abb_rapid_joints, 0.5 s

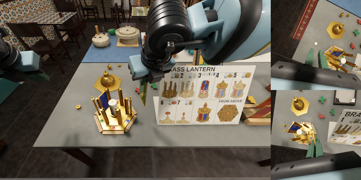R joints 135 24 -96 114 -91 78 72, 459 -29 292, 36 12 -92, 33 -95 0, 3. L joints 119 69 -79 123 -101 91 64, 478 335 286, 42 7 -90, 19 -98 2, 16. Torso joints 443. Base. Head 0 47. Camera 172 0 555, 68 0 -73, 0 -100 0
T_ROB_R: MoveAbsJ [135.3,24.2,-95.6,113.8,-90.6,77.9,71.9], vmax, fine, tool0;
T_ROB_R: g_MoveTo 3.3;
T_ROB_L: MoveAbsJ [118.8,68.7,-79.1,123.0,-101.4,91.4,64.3], vmax, fine, tool0;
T_ROB_L: g_MoveTo 16.3;
Set_torso [442.8];
Set_base [0.0,0.0,0.0];
Set_head [0.0,47.1];

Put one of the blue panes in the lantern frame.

T_ROB_R: MoveAbsJ [130.1,9.7,-94.5,92.8,-91.1,74.8,56.1], vmax, fine, tool0;
T_ROB_R: g_MoveTo 0.0;
T_ROB_L: MoveAbsJ [118.9,68.5,-79.1,123.0,-101.6,91.7,64.5], vmax, fine, tool0;
Set_base [0.0,-0.2,0.0];
